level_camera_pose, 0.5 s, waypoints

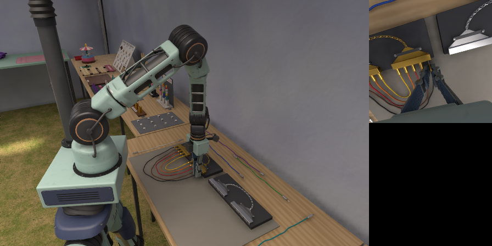R 48 749 931, -1 100 0, 46 0 -89, 8. Base. Camera 791, -1 47 88, 100 1 0
R512687483499600500546500411008 B500500500

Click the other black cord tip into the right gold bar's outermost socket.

R517687485502600501546500411000
